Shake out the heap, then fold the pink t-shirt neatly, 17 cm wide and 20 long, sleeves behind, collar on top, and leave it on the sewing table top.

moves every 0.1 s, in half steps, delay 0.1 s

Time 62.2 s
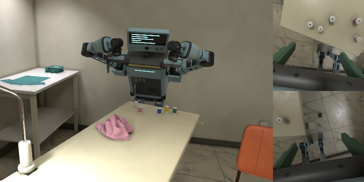C516 R467583655499600500403499524110e407547698 L563582619500600500403500525110e630547651

hold
B500499500
B501497500
B502494500
B503491500
B504488500
B505485500
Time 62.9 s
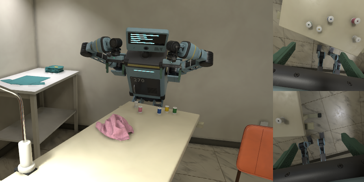C516 R464583655499600500403499524110e403547698 L560582619500600500403500525110e626547650

B506483500
B507480500
B508477500
B509475500
B509473500
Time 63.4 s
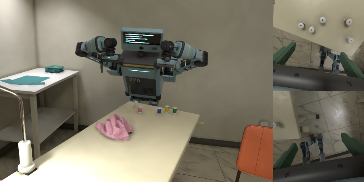C516 R453583654499600500403499524110e391547697 L549582618500600500403500525110e614547649

B510471499
B511469499
B512467500
B512465500
B512464500
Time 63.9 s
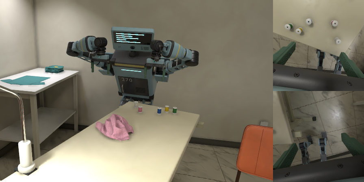C516 R435583652499600500403499524110e373547696 L531582616500600500403500525110e596547648

B512463500
B513462500
B514461500
B514460500
B513460500
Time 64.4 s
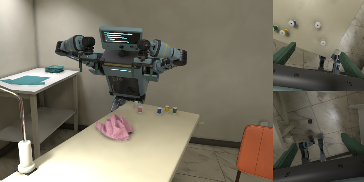C516 R413583650499600500403499524110e351547694 L509582614500600500403500525110e574547646

B513460499
B513461499
B514461500
B514462500
B513463500
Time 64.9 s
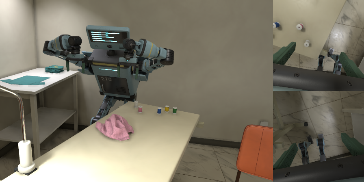C516 R390583648499600500403499524110e328547692 L486582612500600500403500525110e551547644

B512464500
B512465500
B512466500
B511468500
B510470500
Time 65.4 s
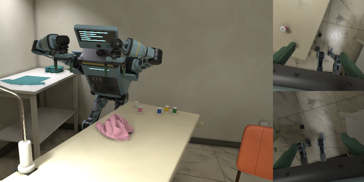C516 R370583647499600500403499524110e309547690 L466582610500600500403500525110e531547642

B509472499
B509474499
B508476500
B507479500
B506482500
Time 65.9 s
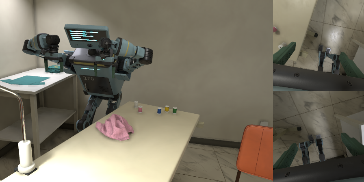C516 R355583646499600500403499524110e294547690 L450582609500600500403500525110e516547641

B506484500
B505487500
B504490500
B502493500
B501496500
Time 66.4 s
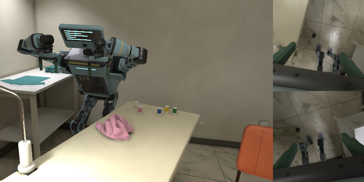C516 R347583645499600500403499525110e287547689 L442582608500600500403500525110e509547640

hold
hold
B502500500
B503500500
B504500500
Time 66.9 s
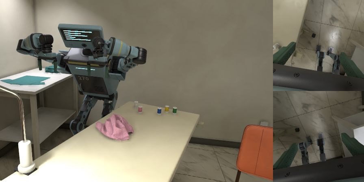C516 R347583645499600500403499525110e287547688 L442582608500600500403500525110e509547639

B505500500
B506500500
B507500500
B508500500
B508500500
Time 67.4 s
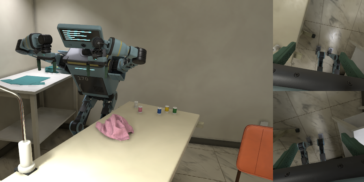C516 R346583642499600500403499525110e286547685 L441582605500600500403500525110e508547636

B509501500
B510501500
B510500500
B510500500
B510500500
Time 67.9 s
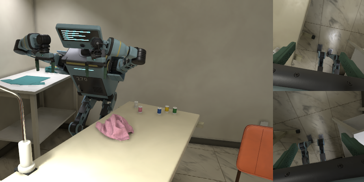C516 R345583636499600500403499525110e285547680 L440582600500600500403500525110e507547631

B511501500
B511501500
B511500500
B510500500
B510500499
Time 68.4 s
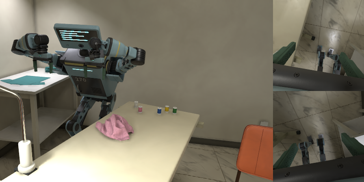C516 R343583631499600500403499525110e284547674 L439582594500600500403500525110e506547625

B509501499
B509501500
B508500500
B508500500
B507500500
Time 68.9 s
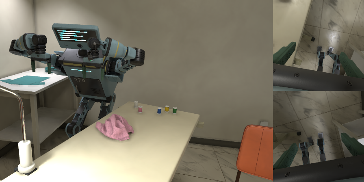C516 R342583626499600500403499525110e282547670 L438582589500600500403500526110e505547621

B506500500
B505500500
B504500500
hold
B501501500
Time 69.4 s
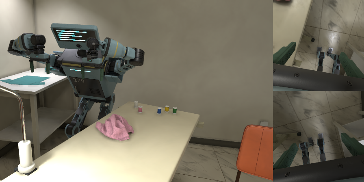C516 R342583623499600500403499525110e282547667 L437582587500600500403500526110e504547618

hold
hold
hold
hold
hold
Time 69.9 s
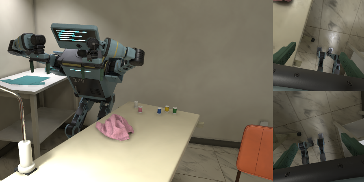C516 R342583623499600500403499525110e282547667 L437582587500600500403500526110e504547618

hold
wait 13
B503498500
B510491500
B520483500
B528476500
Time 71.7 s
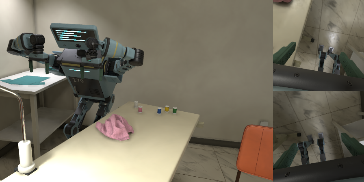C516 R338583621499600500403499525110e278547664 L433581584500600500403500525110e500547615

B531473500
B529474500
B523480500
B514488500
B506497500
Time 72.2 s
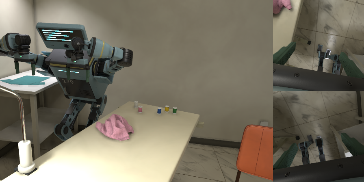C516 R322583609499600500403499525110e263548654 L417582573500600500403500526110e485547605

B509501500
B519501500
B532500500
B543500500
B552500500
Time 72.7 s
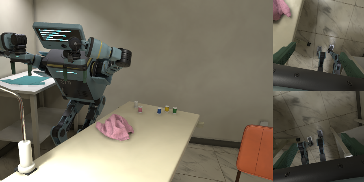C516 R320583600499600500403499525110e261547646 L416581564500600500403500526110e484547597

B559500500
B563500500
B566500500
B565500500
B563500500
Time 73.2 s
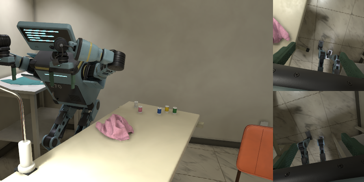C516 R312583568499600500403499525110e253547615 L407582531500600500403500526110e476547566

B559500500
B554500500
B546500500
B536500500
B525500500
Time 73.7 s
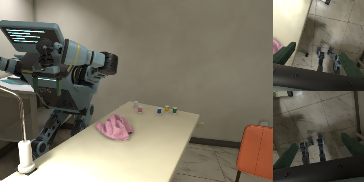C516 R304583537499600500403499525110e245547582 L400582500500600501403500526110e467547533

B514500500
B507502503
B511508511
B523517523
B535524533
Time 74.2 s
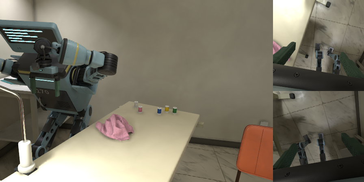C516 R309583528499600499402499521110e248547569 L405581495500600500403500522110e472547527

B540528538
B538527537
B530521529
B518512517
B506504507
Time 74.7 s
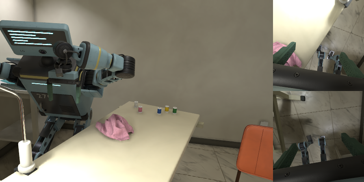C516 R330583500499600500400499510110e264547535 L430582478500600501401500511110e491547520

B499499507
B498499514
B500500524
B502501532
B503501540
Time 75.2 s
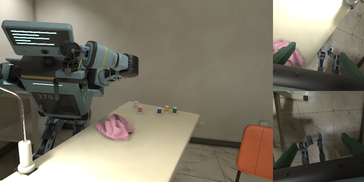C516 R337583497499600500400499503110e269547527 L438582482500600500400500504110e497547527

B503501548
B503502555
B503502561
B503502566
B503502571
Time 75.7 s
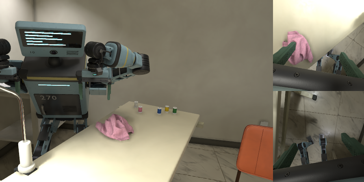C516 R362583489499600500402499482110e290547504 L464582495500600500401500483110e512547552

B503502576
B503502578
B503502580
B503502582
B504502583
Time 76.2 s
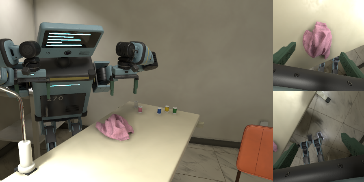C516 R399583487499600499411499454110e326547480 L495582523500600500411500454110e524547591

B504502582
B503502580
B503502578
B503502575
B503501571
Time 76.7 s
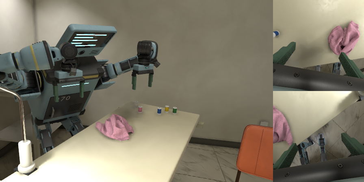C516 R436583496499600499429499429110e367547467 L516582559500600500429500430110e523547633

B503501566
B503501561
B503502554
B502502547
B502501540
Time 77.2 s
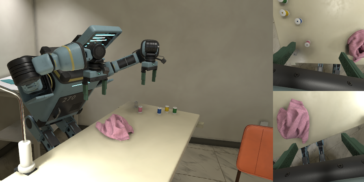C516 R460583509500600499446499416110e399547466 L524582588500600500446500416110e515547662

B501500533
B501500524
B501501515
B500501507
hold
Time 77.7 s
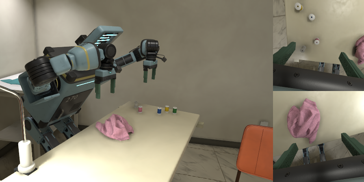C516 R468583515500600499453499411110e411547467 L526582599500600500453500412110e511547672

hold
hold
hold
hold
hold
R491504513500504500475
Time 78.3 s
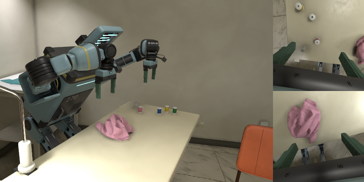C516 R468583515500600499453499412110e411547467 L526582599500600500453500412110e511547672

R480512528500510500500
R472520543500516500500
R466526551502520500500
R465534553502524500500
R466542549502526500500e505494506
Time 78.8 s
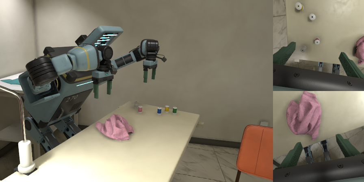C516 R462587523500600499444499417085e411547468 L526582599500600500453500412110e511547672

R476548540502526500500e510504503
R483550532502524500500e522526500
R488558523500524502500
R494564519500524502500
R495566514500522500500
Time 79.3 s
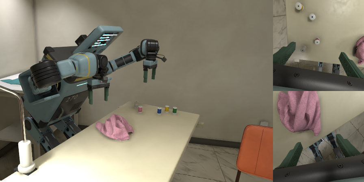C516 R456602534500600500424500434085e417552468 L526582599500600500453500412110e511547672

R495564509500520500500
R498554504502516500500
R500540502502512500500
R498522500
R500506502
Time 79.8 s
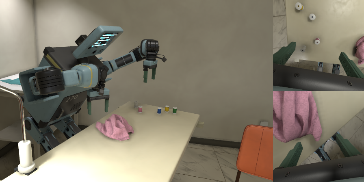C516 R455617536500600500415500447085e419558467 L526582599500600500453500412110e511547672

hold
R500500500
R500504500500500500480
R498522504e506504503
R497540510e512508505
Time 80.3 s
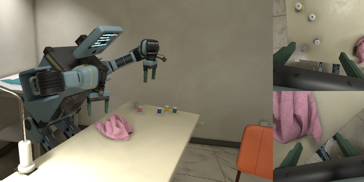C516 R455618536500600500415500447074e420558468 L526582599500600500453500412110e511547672

R497548512e519520506
R497550512
R495550512
R495546510
R499526506
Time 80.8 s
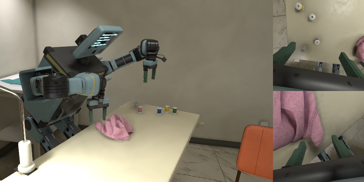C516 R454631539500600500415500447065e425565469 L526582599500600500453500412110e511547672

hold
R500500500
R500500500
hold
R500504500
R500508500
R500510500
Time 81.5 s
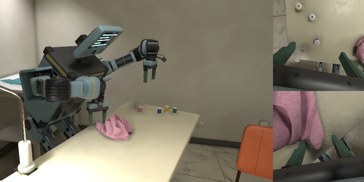C516 R454633540500600500415500447065e425566469 L526582599500600500453500412110e511547672

R500508500
R500508500
R500510500
R500510500
R500510500
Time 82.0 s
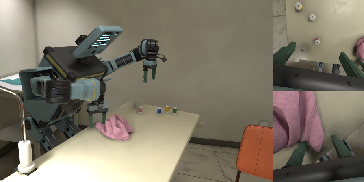C516 R454636540500600500415500447065e426568469 L526582599500600500453500412110e511547672

R500508500
R500500500
hold
hold
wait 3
R500500500500500500460
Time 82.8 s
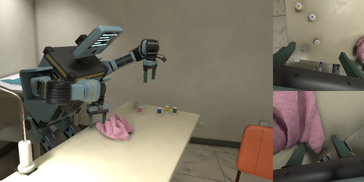C516 R454637540500600500415500447065e426568469 L526582599500600500453500412110e511547672

R500500500500500500460
R500500500500500500460
R500500500500500500460
R500500500500500500490
R500500500500500500490
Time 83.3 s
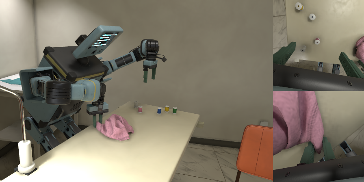C516 R454637540500600500415500447014e426568469 L526582599500600500453500412110e511547672

R500500500500500500493
R500500500500500500490
R500500500500500500495
hold
hold
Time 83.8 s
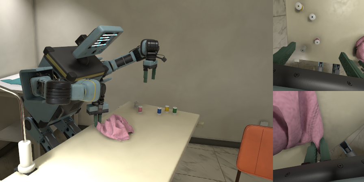C516 R454637540500600500415500447003e426568469 L526582599500600500453500412110e511547672

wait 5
R502498500
R506488495498500498500
R511474493498498498500
R517458488498496498500
R523448486496494496500
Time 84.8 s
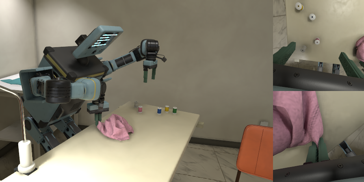C516 R455633539501600499416500446003e425565469 L526582599500600500453500412110e511547672

R527440484496492496500
R529434483496492496500
R528434481494492497500e490460505
R530434481494492497500e491458507
R531432483493492495500
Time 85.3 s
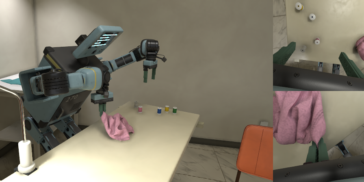C516 R462618534504600495420500441003e423558470 L526582599500600500453500412110e511547672

R529432483493492495500
R528432481496492496500
R528434481496492496500
R529434483493492495500
R529434483493492493500e495468512
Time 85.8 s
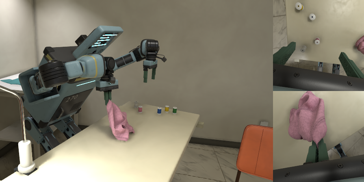C516 R470599530508599491424500435003e421550472 L526582599500600500453500412110e511547672

R529432483493490491500e491464513
R528432481491490489500
R530432481491490489500
R531432483491490489500
R531432483491490489500
